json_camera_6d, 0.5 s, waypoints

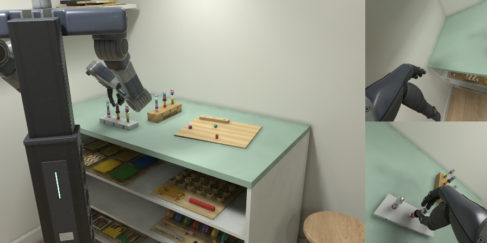R -340 -94 1835, 2 93 36, 67 -28 69, 19, tips 15 30 124, 24 64 125, 6 64 125, -10 40 66, -22 39 59. L -713 -169 1704, 2 93 36, 17 35 -92, 96, tips 15 12 123, 21 -106 124, 4 -106 125, -13 -107 122, -28 -104 102. Base. Camera 683, -2 -93 -36
{"right": {"position": [-0.340, -0.094, 1.835], "rotation": [-0.745, -0.222, 0.629, 0.666, -0.280, 0.691], "gripper": 0.019, "thumb": [0.015, 0.030, 0.124], "index": [0.024, 0.064, 0.125], "middle": [0.006, 0.064, 0.125], "ring": [-0.010, 0.040, 0.066], "little": [-0.022, 0.039, 0.059]}, "left": {"position": [-0.713, -0.169, 1.704], "rotation": [0.985, -0.082, 0.153, 0.172, 0.347, -0.922], "gripper": 0.096, "thumb": [0.015, 0.012, 0.123], "index": [0.021, -0.106, 0.124], "middle": [0.004, -0.106, 0.125], "ring": [-0.013, -0.107, 0.122], "little": [-0.028, -0.104, 0.102]}, "base": [0.000, 0.000, 0.000]}

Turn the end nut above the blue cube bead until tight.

{"right": {"position": [-0.339, -0.094, 1.833], "rotation": [-0.999, 0.009, 0.053, 0.046, -0.355, 0.934], "gripper": 0.021, "thumb": [0.015, 0.028, 0.124], "index": [0.023, 0.065, 0.125], "middle": [0.006, 0.065, 0.125], "ring": [-0.010, 0.040, 0.066], "little": [-0.021, 0.039, 0.059]}, "left": {"position": [-0.713, -0.169, 1.703], "rotation": [0.985, -0.082, 0.153, 0.172, 0.347, -0.922], "gripper": 0.096, "thumb": [0.015, 0.012, 0.123], "index": [0.021, -0.106, 0.124], "middle": [0.004, -0.106, 0.125], "ring": [-0.013, -0.107, 0.122], "little": [-0.028, -0.104, 0.102]}, "base": [0.000, 0.000, 0.000]}
